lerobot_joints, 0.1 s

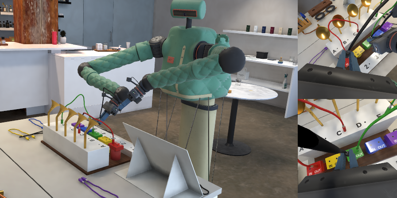R joints 65 39 -93 125 -160 91 -81, 671 -82 176, 66 -11 -74, -17 -99 -1, 12. L joints 99 47 -119 135 -153 54 -123, 647 78 297, 63 -35 -69, -71 -62 -34, 13. Torso joints 792. Base. Camera 1688 1410 780, -66 -71 -25, -74 67 6
{"right_j1.pos": 64.6, "right_j2.pos": 39.0, "right_j3.pos": -93.5, "right_j4.pos": 124.9, "right_j5.pos": -159.6, "right_j6.pos": 91.3, "right_j7.pos": -81.4, "right_grip.pos": 11, "left_j1.pos": 99.0, "left_j2.pos": 47.2, "left_j3.pos": -119.3, "left_j4.pos": 135.4, "left_j5.pos": -153.0, "left_j6.pos": 54.5, "left_j7.pos": -122.9, "left_grip.pos": 11, "t1.pos": 792.1, "forward.pos": 0.0, "left.pos": 0.0, "turn_left.pos": 0.0}

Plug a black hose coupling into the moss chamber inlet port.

{"right_j1.pos": 63.6, "right_j2.pos": 39.0, "right_j3.pos": -94.4, "right_j4.pos": 122.3, "right_j5.pos": -161.3, "right_j6.pos": 88.6, "right_j7.pos": -81.5, "right_grip.pos": 0, "left_j1.pos": 97.2, "left_j2.pos": 45.0, "left_j3.pos": -118.5, "left_j4.pos": 134.4, "left_j5.pos": -154.4, "left_j6.pos": 55.1, "left_j7.pos": -121.7, "left_grip.pos": 0, "t1.pos": 792.2, "forward.pos": 0.0, "left.pos": 0.0, "turn_left.pos": 0.0}
